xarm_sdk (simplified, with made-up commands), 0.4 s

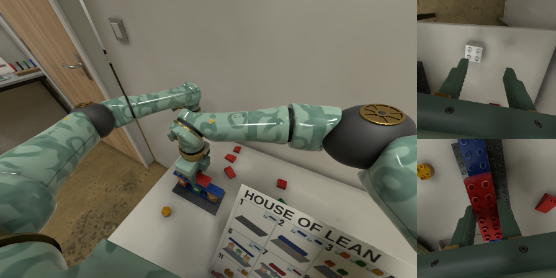R 386 143 886, 0 0 -100, 99 -15 0, 31. L 588 236 853, 1 0 -100, 94 -34 1, 52. Base. Camera 173 27 1302, 66 23 -71, 32 -95 0
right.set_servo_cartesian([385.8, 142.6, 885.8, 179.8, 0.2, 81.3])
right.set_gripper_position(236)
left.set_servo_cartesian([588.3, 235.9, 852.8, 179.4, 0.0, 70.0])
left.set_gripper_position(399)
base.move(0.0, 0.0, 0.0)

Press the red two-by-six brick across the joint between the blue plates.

right.set_servo_cartesian([386.1, 141.6, 881.0, 179.9, 0.1, 81.3])
right.set_gripper_position(161)
left.set_servo_cartesian([588.3, 235.7, 852.9, 179.4, 0.0, 70.0])
base.move(0.1, 0.0, 0.0)
